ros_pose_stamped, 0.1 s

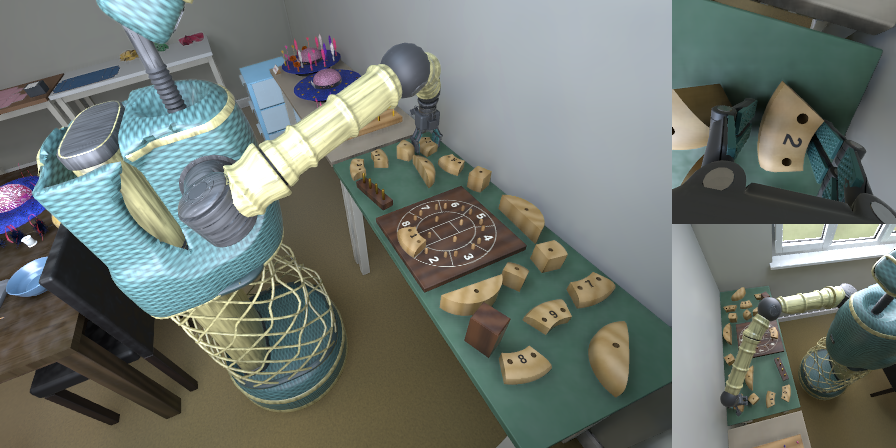R 833 209 21, 0 0 -100, 100 -5 0, 77. Base. Camera 197 -810 803, 14 69 -71, 93 -33 -15
pose: {position: {x: 0.8331, y: 0.2091, z: 0.0213}, orientation: {x: -0.724, y: -0.690, z: 0.000, w: 0.001}}
gripper: {position: 0.0771}
base: {forward: 0.0000, left: 0.0000, turn_left: 0.000}

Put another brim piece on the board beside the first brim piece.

pose: {position: {x: 0.8334, y: 0.2091, z: 0.0189}, orientation: {x: -0.722, y: -0.692, z: -0.001, w: 0.001}}
